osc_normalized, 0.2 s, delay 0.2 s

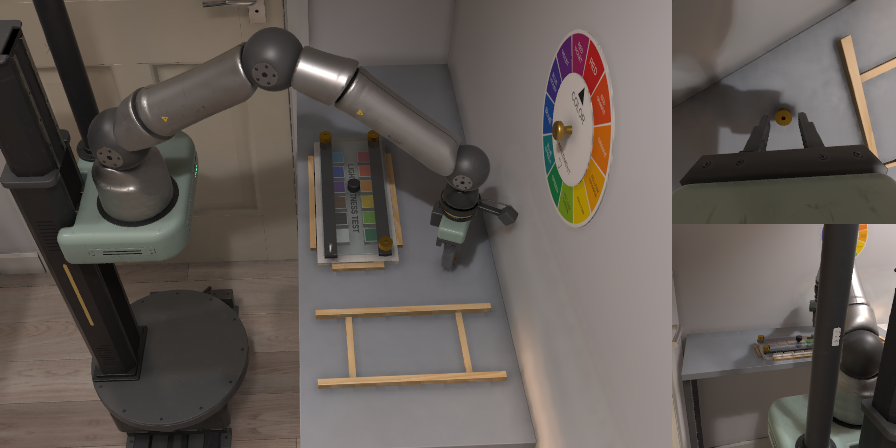R 656 -177 35, 0 0 -100, -37 -93 0, 40. Base. Camera 406 -1027 1103, 3 66 -75, 100 -4 0

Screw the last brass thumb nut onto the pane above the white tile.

[-0.007, 0.008, -0.077, 0.000, 0.000, 0.000, 0.27, 0.000, 0.000, 0.000]
